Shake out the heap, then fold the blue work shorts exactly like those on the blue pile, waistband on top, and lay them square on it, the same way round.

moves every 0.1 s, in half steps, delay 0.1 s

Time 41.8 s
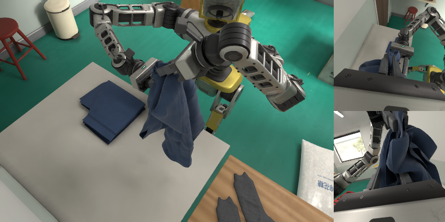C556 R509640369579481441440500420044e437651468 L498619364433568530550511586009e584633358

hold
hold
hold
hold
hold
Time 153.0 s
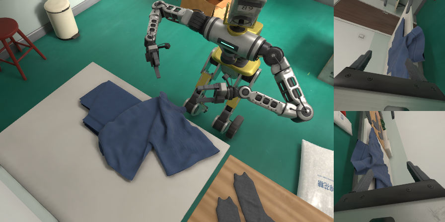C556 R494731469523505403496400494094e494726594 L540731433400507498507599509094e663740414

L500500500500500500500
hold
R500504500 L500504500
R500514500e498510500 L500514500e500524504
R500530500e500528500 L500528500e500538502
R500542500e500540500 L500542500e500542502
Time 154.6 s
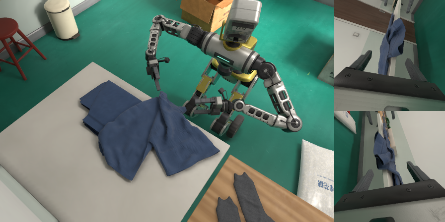C556 R494758469523505403496400494094e494751594 L540758433400507498507599508094e663768416

R500518500e500524500 L500518500e498522496
hold
hold
hold
hold
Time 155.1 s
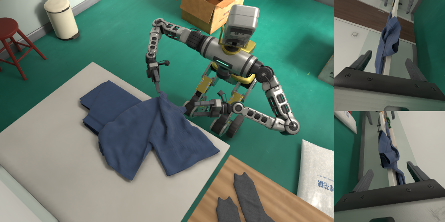C556 R494762469523505403496400494094e493756594 L540762433400507498507599508094e663773415

hold
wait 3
R500500502502500502500
R498502502
R500502502504498502500
R498502502504498504500
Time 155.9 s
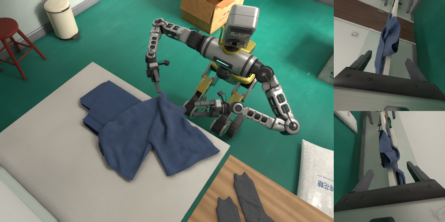C556 R494762470523506403497400493094e493756594 L540762433400507498507599509094e663773415

R500502502504500504500
R500502502504500504500e498484502
R500502502504498506500e494476498
R500502500506498506500
R504502500506498506500
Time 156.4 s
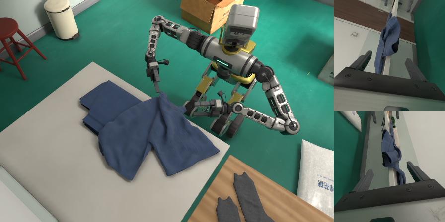C556 R493763470524511404502401489094e493752594 L540762433400507498507599508094e663773415

R506502500506496506500e494480498
R506502498506494506500
R508502497506494506500
R510502495506494506500e489482491
R512502493506494506500e487478489
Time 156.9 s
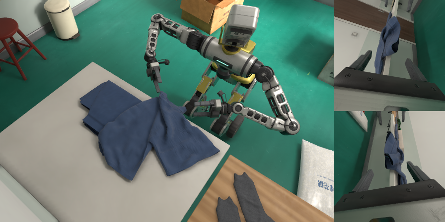C556 R495763470527518406509402484094e491747593 L540762433400507498507599509094e663773415

R516502493506492506500e487482489
R519502491504492506500e487488487
R521502489504490504500e485490483
R523502489504490504500e483490483
R525502488502490504500
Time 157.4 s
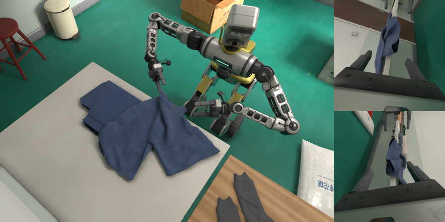C556 R500764467534524409516403480094e487743589 L540762433400507498507599508094e663773415

R527500488502490502500
R529500488500490500500
R529498488500488500500
R529498488500488500500e485504477
R529496488498490498500e487506479
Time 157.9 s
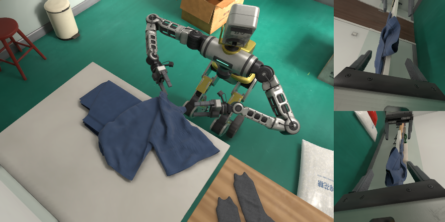C556 R508763464543525413519404482094e483741584 L540762433400507498507599509094e663773415

R529496488496492496500e491526483 Le500502500
R527494490496492496500e495530486
R529496490494492494500e495538486
R529492488493492492500e495546482
R527488490491494489500e499552490
